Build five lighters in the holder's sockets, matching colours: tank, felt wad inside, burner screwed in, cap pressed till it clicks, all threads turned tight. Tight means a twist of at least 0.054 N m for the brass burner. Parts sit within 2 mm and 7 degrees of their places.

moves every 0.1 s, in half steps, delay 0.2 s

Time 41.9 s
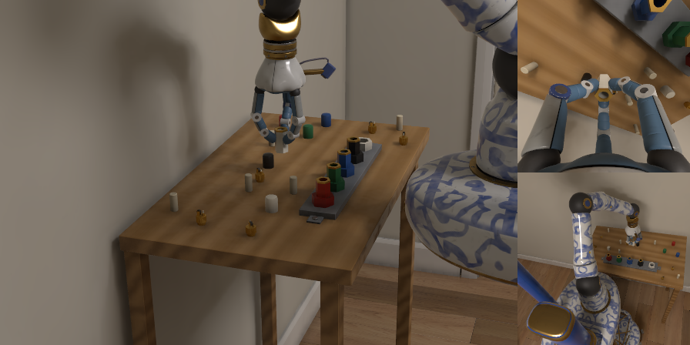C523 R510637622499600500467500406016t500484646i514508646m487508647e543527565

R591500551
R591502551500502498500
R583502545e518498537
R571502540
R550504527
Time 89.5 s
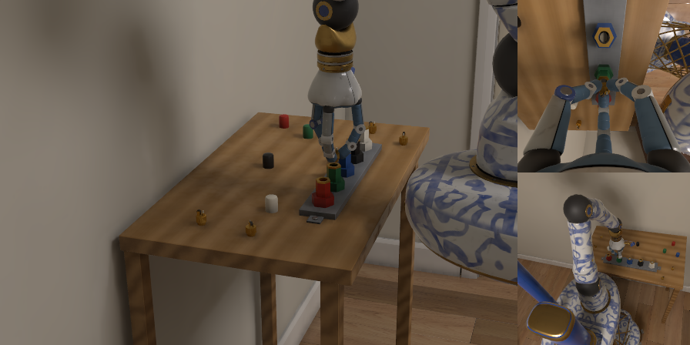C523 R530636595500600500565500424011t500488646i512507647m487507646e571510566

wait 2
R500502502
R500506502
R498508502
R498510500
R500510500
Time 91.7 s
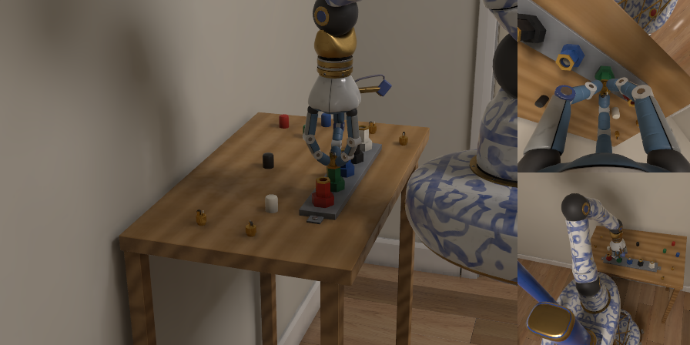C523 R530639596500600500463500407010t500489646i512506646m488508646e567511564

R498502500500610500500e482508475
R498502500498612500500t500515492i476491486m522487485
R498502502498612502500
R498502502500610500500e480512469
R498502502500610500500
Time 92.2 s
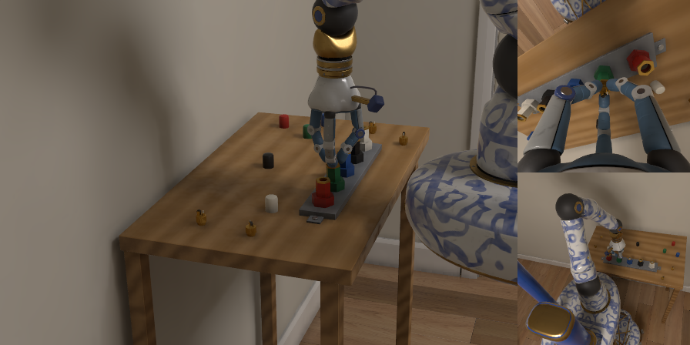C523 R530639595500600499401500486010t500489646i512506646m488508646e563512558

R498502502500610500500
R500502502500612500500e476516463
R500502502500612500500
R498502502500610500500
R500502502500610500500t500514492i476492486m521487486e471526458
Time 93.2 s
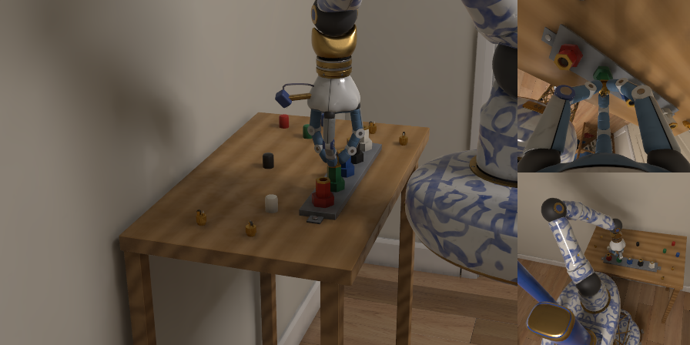C523 R530639595500600500537500593010t500489646i511507647m487507646e551522539

R500502502500612502500e472544462
R500502500500612500500t500516491i474490484m524487484
R500502500500610500500
R502502500500608500500t500516491i474490483m524486483
R500502500500602500500e476542475
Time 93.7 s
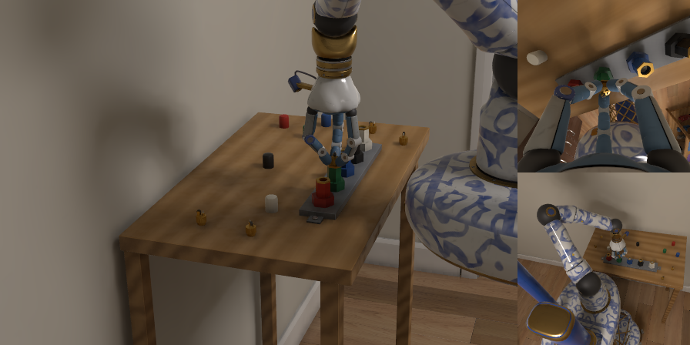C523 R530639595500600500599500515010t500489646i511507647m488508646e543533528

R500502502500566500500
R500502502500526500500
hold
R500502500
Rt500513493i479491487m520489487
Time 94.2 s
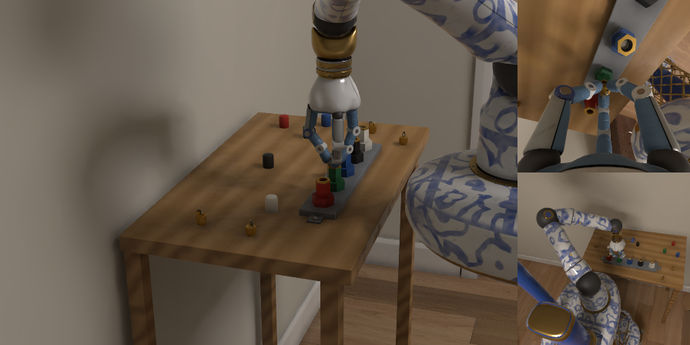C523 R530639596500600500590500456010t500489646i511507646m487507646e539541523

R502502500t500505498i491497496m508496496
R502502498500498500500t500499500i500501500m500501500
R502502498500480500500t500499500i501501500m499501500
R502502500500458500500t500499500i501501500m499501500
R502502500500428500500t500498500i502501500m499501500e513476517
R500500500500404500500t500494500i505503500m496502500
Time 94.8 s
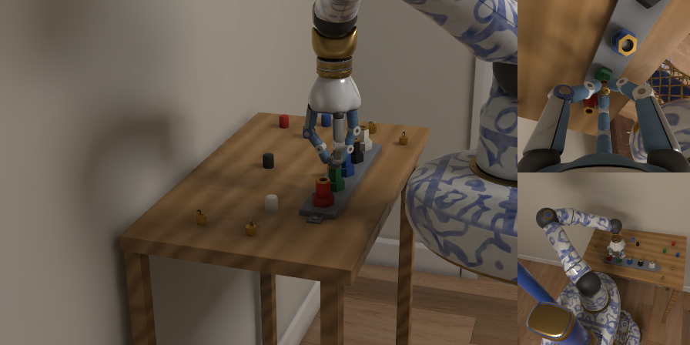C523 R530639595500600500592500462013t500487646i513507647m486508646e540540523

R500500500500394500500t500491500i506503500m494503500
R500500500500390500500m496502500e522460531
R500498500500390500500t500496500
R500498500500390500500
R500500502502392500500
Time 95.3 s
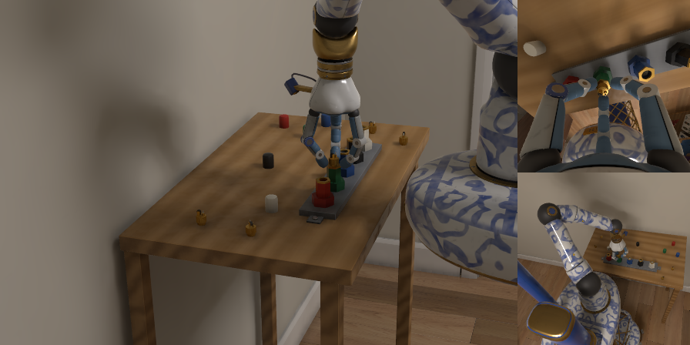C523 R530639595500600500588500547027t500479646i518511647m481511646e545531530

R500500502502392500500e526470534
R500498500500390500500
R500498500500392500500
R500500500500392500500
R500500500500392500500e520480535
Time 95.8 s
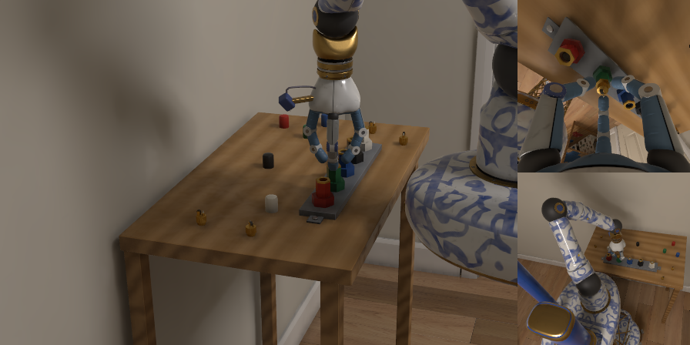C523 R530639595500600500504500600029t500478646i519511647m481511646e553521541

R500500500500392500500
R500500500502392498500
R500498502502392500500
R500498500500392500500
R500500500500392498500e514492525
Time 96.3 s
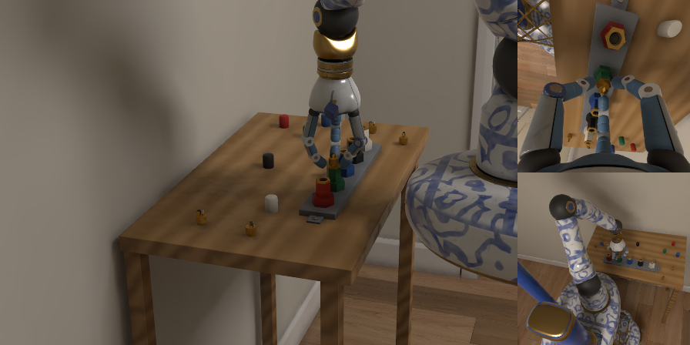C523 R530639595500600500415500553029t500478646i519511647m481511646e559515551

R498500500500396500500
R498500500500414500500
R502500500500436500500
R500500500500466500500
hold
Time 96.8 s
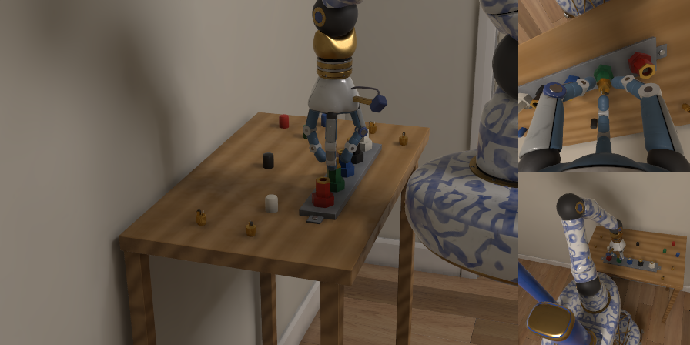C523 R530639596500600500409500460029t500478646i519511647m481511646e564512559

hold
R500500498500500500500
Rt500502500i498498500m502499500
R500496500t500507500i493496500m507496500
R502492500500502500500t500511500i490494500m510494500
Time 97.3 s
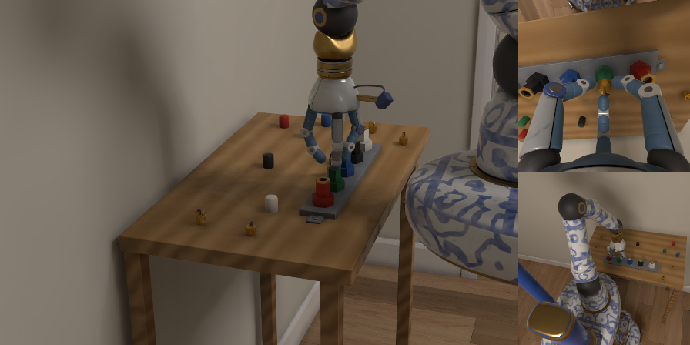C523 R530639595500600500416500446029t500478646i519511647m481511646e564512560

R502494498t500504499i494497497m506497498
R500498498500502500500t500510495i485492491m514492492
R500500500500512500500t500515492i479488486m519489487
R500500502500524500500t500516492
R500500500500544500500m519490488e489504485
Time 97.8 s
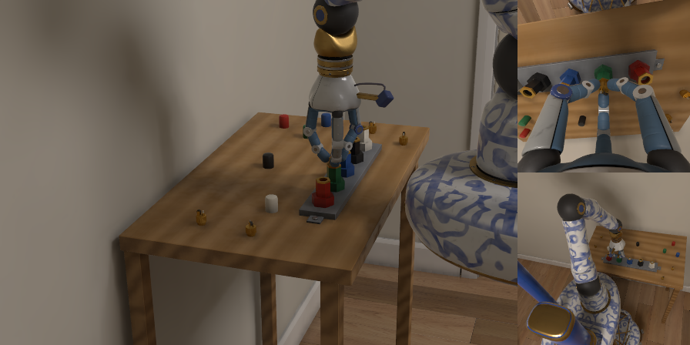C523 R530638595500600500415500447014t500485646i513507647m487507646e565512560

R500500500500568500500t500515492
R500498500500588500500t500516491i479488486m520488487
R500498500498602500500i478488485m520488486
R500500500498606500500e482512469
R500500500500608500500
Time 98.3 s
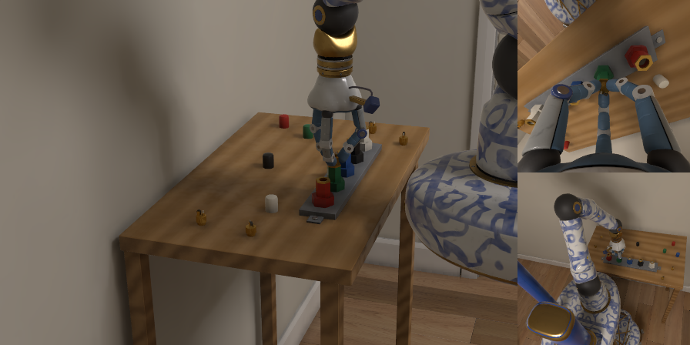C523 R530638595500600500400500497010t500487645i511506646m489507645e563513556

R500500500500610500500
R502500500500610500500
R500500500500610500500e474520460
R500500500500608500500
R500500500500608500500
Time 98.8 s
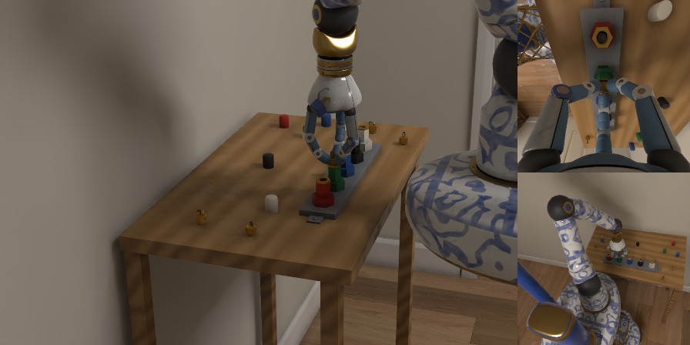C523 R530638595500600500447500584010t500487645i511506646m489506645e558516547

R502500500500608500500e473530458
R500500500500608502500
R500500500500608502500e471538458
R502500500500608500500
R500500500500608500500t500517491m519487487
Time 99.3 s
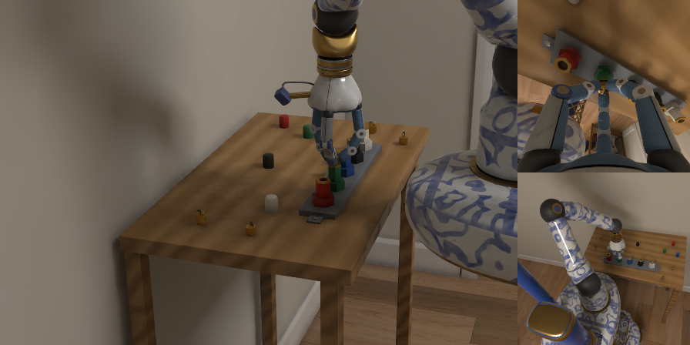C523 R530638595500600500546500589010t500487645i511506646m489506645e550524536

R502500500498610500500
R502500500498610500500e474544470
R500500500500610500500
R500500500500608500500
R502502500500608500500e479542477
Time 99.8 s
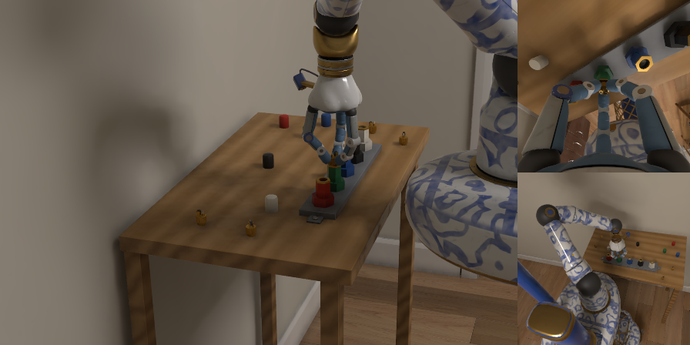C523 R530638595500600499600500505010t500487645i511506646m489506645e543535526

R502502500500606500500
R500500500500586500500
R500500500498562500500e487526491
R502500500498534500500
R500498500500512500500
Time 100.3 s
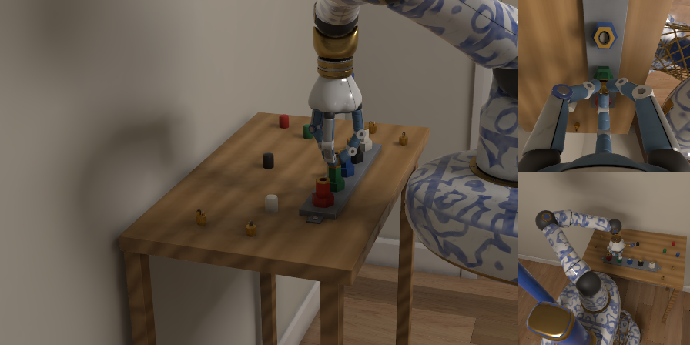C523 R530639595500600500560500420010t500487645i511506646m489506645e538546520

hold
hold
R500500502500500500500t500514492i483490489m516489490
R500500502500498500500t500505498i493496497m506496497
R500500500500478500500t500499500i501500500m499500500
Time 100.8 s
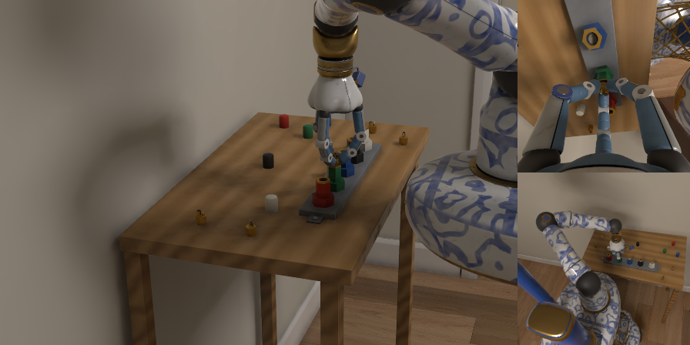C523 R530638595500600500547500412010t500487645i511506646m489506645e537548519

R500500500500454500500t500499500i501501500m499501500
R502498500500426500500t500498500i501501500m499501500
R500498500500402500500t500498499i502501499m499501499e515466515
R500500500500392500500t500495500i505502500m497502500
R500500500502392500500t500495500i505503500m495503500
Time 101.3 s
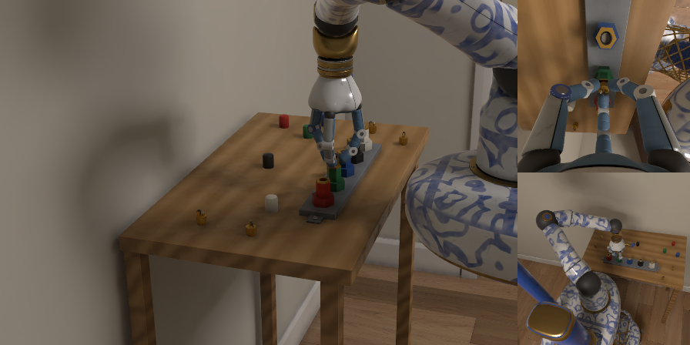C523 R530639595500600500574500433015t500484646i513508646m486507646e538544521

R500498500502390500500t500496501
R500498500500392500500i503502501m497502501e522460527
R500500502500392500500
R500500500502392500500t500499500
R500498500502392500500
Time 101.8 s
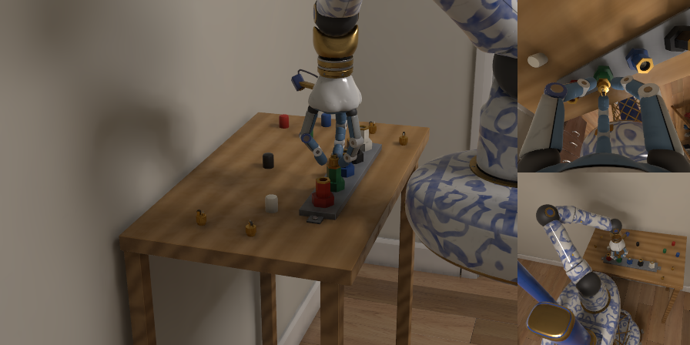C523 R530638595500600500596500530026t500479646i518511646m482510646e544533528

R500498500500392500500e526466536
R500500500500390498500
R500500500500392498500
R500498500500392500500
R500498500500392500500e526474538
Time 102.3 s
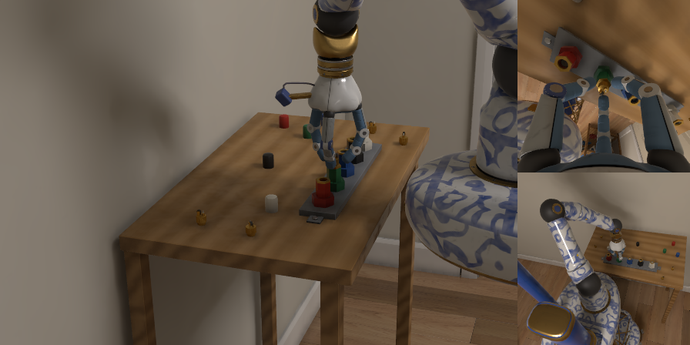C523 R530639595500600500522500597028t500478646i519511647m481511647e551522538

R500500500500390500500
R500500500500392500500
R500500502500392500500
R500500500502392500500e516488529
R500500500500390500500
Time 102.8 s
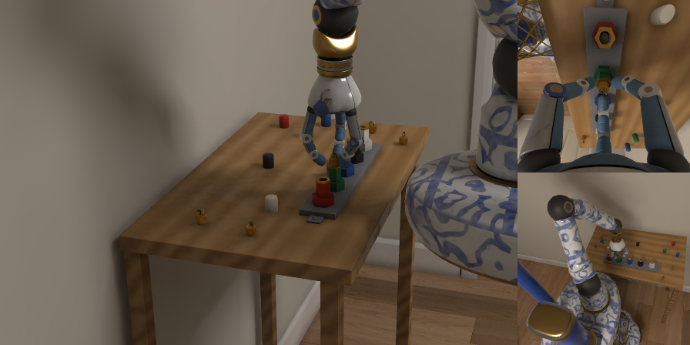C523 R530639595500600500427500568028t500478646i519511647m481511647e559515550

R500498500500392500500
R500498500500392500500
R500500500502398500500
R500500500502422500500e507498510
R500500500500454500500
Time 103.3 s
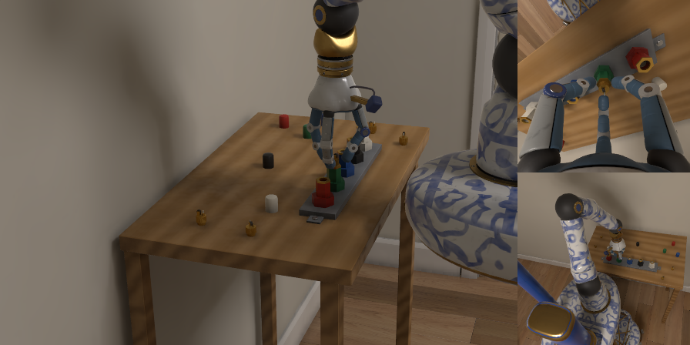C523 R530638595499600500402499481028t500478646i519511647m481511647e564512558

R500500500500480500500
hold
R500500500
hold
Rt500502500i497498500m502499500
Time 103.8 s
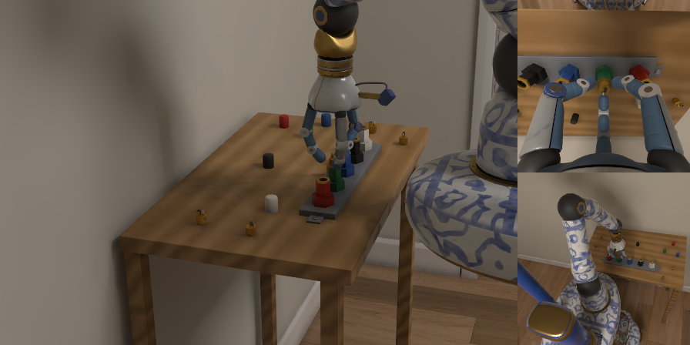C523 R530639595499600500423500436028t500478646i519511647m481511647e565511560

Rt500508500i492495500m507496500
R500498500t500509500m508496500
Rt500505498i493496496m507496497
R500500500500504500500t500501500i498499499m502499499
R500500500500512500500t500503499i495497498m504498498
R500498500500524500500t500511496i487492494m512493494
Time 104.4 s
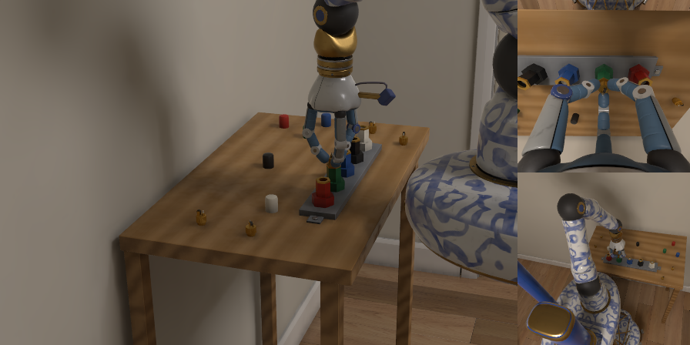C523 R530638595499600500423500436014t500485646i513507646m488507646e565511560

R500498500498548500500t500517491i478487486m521488487
R500500500498570500500t500519489i476486483m523487484
R500500500500590500500t500518490m522487485
R500500500500604500500e484510469
R500500500500608500500m521487486
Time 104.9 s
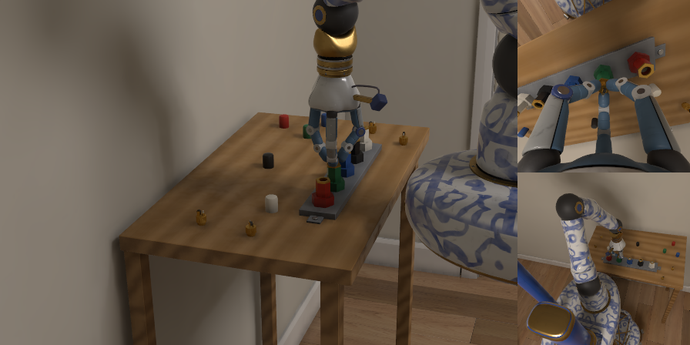C523 R530638595500600500403499476010t500487645i512506646m489507645e564512558

R500500500500608500500
R502500500498608500500
R500500500498608500500e476516463
R500500500500608500500
R500500498500608500500
